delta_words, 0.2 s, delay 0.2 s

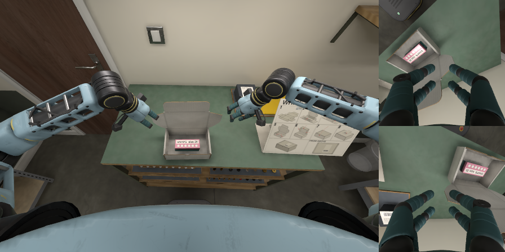R 197 483 353, -25 95 19, -94 -20 -27, 27, tips 18 -22 131, 19 22 131, -19 22 131, -19 -22 131. L -163 444 314, 11 94 31, -80 -10 59, 25, tips 18 21 131, 19 -20 130, -19 -20 130, -19 20 130. Base. Head 0 58. Camera 1573, 0 85 53, 100 0 0

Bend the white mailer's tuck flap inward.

R left 16 down 17 away 22 tipaway 16 ccw 41 tipleft 10 open 1t500500500i500500500m500500500r500500500 L right 70 up 35 away 38 tipnear 8 cw 31 tipleft 8 open 3t500501500i500498500m500498500r500502500 B500500500 E500500
